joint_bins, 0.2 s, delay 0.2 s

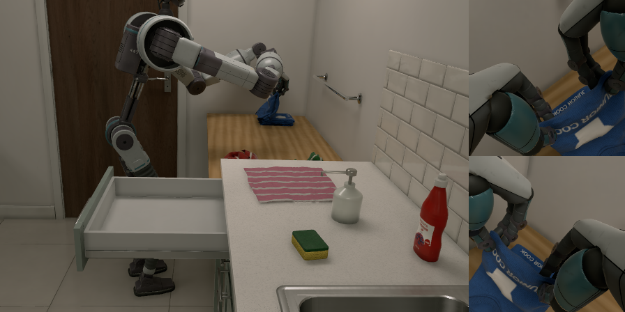R joints 87 9 -70 80 41 -77 70, 811 196 1004, -8 24 -97, 100 0 -8, 6, tips 23 48 151, 29 73 154, 6 75 153. L joints 63 27 -13 83 42 -89 -12, 844 308 1007, -6 2 -100, -90 42 6, 4, tips 23 -48 152, 30 -72 154, 6 -72 154. Torso joints 508. Base. Camera -420 -2109 1503, 37 87 -33, 93 -38 5

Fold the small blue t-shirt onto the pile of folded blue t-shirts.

128 126 129 119 131 131 122 0 128 128 128 128 128 128 128 128 128 132 125 124 118 126 130 126 0 128 128 128 128 128 128 128 128 128 128 128 128 128
